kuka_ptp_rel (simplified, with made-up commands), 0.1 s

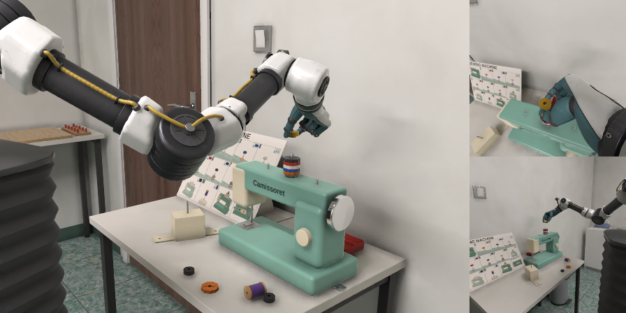R joints 31 49 83 67 -67 29, 580 -455 348, 24 59 -77, 93 -36 2, 13, tips 16 27 124, 15 65 125, 7 45 63, -10 43 56, -22 42 51. Torso joints 400. Base. Camera -429 -879 559, 84 49 -24, 51 -86 1

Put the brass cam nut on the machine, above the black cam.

PTP_REL {A1 -0.50, A2 -0.13, A3 -0.19, A4 0.06, A5 0.56, A6 -0.35}
GRIP(0.0)
